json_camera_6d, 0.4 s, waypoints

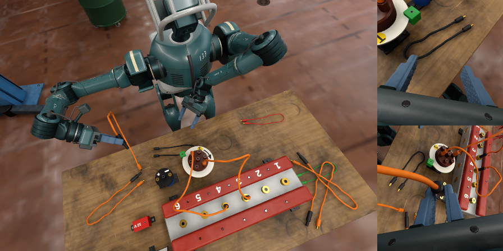R -251 55 631, 78 25 57, 55 16 -82, 15. L -11 -17 876, -38 82 42, -76 -54 37, 69. Base. Camera 1711, -7 -43 -90
{"right": {"position": [-0.251, 0.055, 0.631], "rotation": [0.301, -0.954, 0.012, 0.548, 0.163, -0.820], "gripper": 0.015}, "left": {"position": [-0.011, -0.017, 0.876], "rotation": [-0.534, 0.178, -0.827, -0.757, -0.537, 0.373], "gripper": 0.069}, "base": [0.000, 0.000, 0.000]}

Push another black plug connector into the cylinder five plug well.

{"right": {"position": [-0.234, 0.032, 0.584], "rotation": [0.547, -0.776, -0.315, 0.390, 0.569, -0.724], "gripper": 0.000}, "left": {"position": [-0.011, -0.017, 0.876], "rotation": [-0.532, 0.177, -0.828, -0.758, -0.536, 0.373], "gripper": 0.069}, "base": [0.000, 0.000, 0.000]}
